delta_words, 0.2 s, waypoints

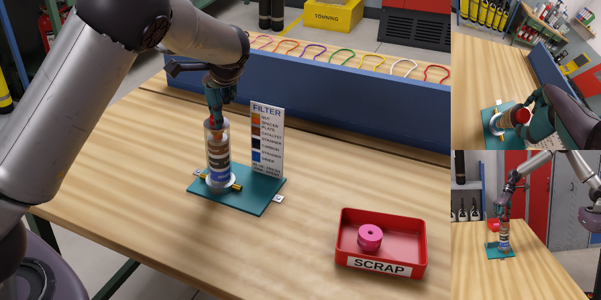R -48 558 898, 1 100 -2, -21 2 98, 26, tips 15 18 124, 15 75 126, 7 43 74, -10 40 66, -21 39 59. Base. Camera 762, -3 59 81, 100 5 0

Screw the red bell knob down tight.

R right 1 up 2 away 1 tipaway 1 ccw 39 tipleft 1 close 1t500500500i500500499m500500500r500500500l500500500 B500500500
